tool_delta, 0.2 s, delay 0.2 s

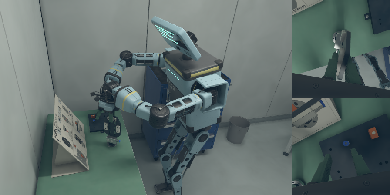R -276 930 1303, -34 92 -20, -12 17 98, 43. L -153 812 1112, -1 100 0, 30 0 95, 16. Camera 1008, 3 51 86, 100 -6 0

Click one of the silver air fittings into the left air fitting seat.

R508511503488502479500 L496498497500499591484
